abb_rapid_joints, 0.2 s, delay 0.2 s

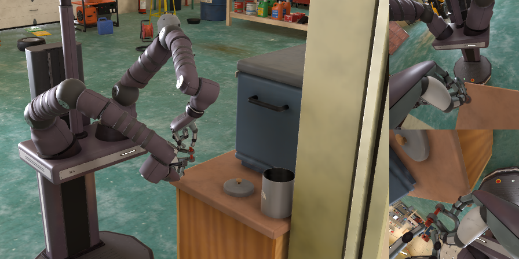R joints -4 56 15 82 33 69 52, 487 130 97, -59 78 20, -1 24 -97, 48, tips 20 9 140, 24 72 140, 6 72 140, -9 36 58, -23 36 52. L joints -1 34 21 88 -8 90 -107, 517 148 148, -1 24 -97, 77 62 15, 5, tips 21 -27 140, 15 -56 140, 7 -37 67, -9 -36 58, -23 -35 53. Torso joints 511. Camera 1811 -983 912, -69 62 -38, 67 74 0
T_ROB_R: MoveAbsJ [-4.0,56.4,15.2,82.4,32.6,69.1,51.5], vmax, fine, tool0;
T_ROB_R: g_MoveTo 48.5;
T_ROB_R: Set_thumb [20.4,8.8,140.1];
T_ROB_R: Set_index [23.5,72.2,140.4];
T_ROB_R: Set_middle [5.7,72.3,140.3];
T_ROB_R: Set_ring [-9.2,36.5,57.8];
T_ROB_R: Set_little [-23.1,35.6,52.0];
T_ROB_L: MoveAbsJ [-1.5,33.8,21.3,87.6,-8.3,89.9,-107.3], vmax, fine, tool0;
T_ROB_L: g_MoveTo 4.6;
T_ROB_L: Set_thumb [21.4,-27.0,139.9];
T_ROB_L: Set_index [14.9,-56.4,139.7];
T_ROB_L: Set_middle [7.3,-36.8,66.5];
T_ROB_L: Set_ring [-8.9,-35.6,57.8];
T_ROB_L: Set_little [-23.3,-34.7,52.6];
Set_torso [510.6];

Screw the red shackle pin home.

T_ROB_R: MoveAbsJ [-3.4,55.7,15.8,83.7,33.3,67.0,49.2], vmax, fine, tool0;
T_ROB_R: g_MoveTo 33.8;
T_ROB_R: Set_thumb [19.8,48.8,130.1];
T_ROB_R: Set_index [21.9,51.0,134.6];
T_ROB_R: Set_middle [5.5,53.1,133.1];
T_ROB_R: Set_little [-23.1,35.7,52.0];
T_ROB_L: MoveAbsJ [-2.2,32.4,21.5,85.6,-7.0,91.5,-104.5], vmax, fine, tool0;
T_ROB_L: g_MoveTo 10.9;
T_ROB_L: Set_thumb [15.7,-21.3,139.9];
T_ROB_L: Set_index [14.8,-61.4,139.8];
T_ROB_L: Set_middle [6.2,-35.2,78.9];
T_ROB_L: Set_ring [-8.8,-33.0,68.9];
T_ROB_L: Set_little [-22.4,-32.2,61.8];
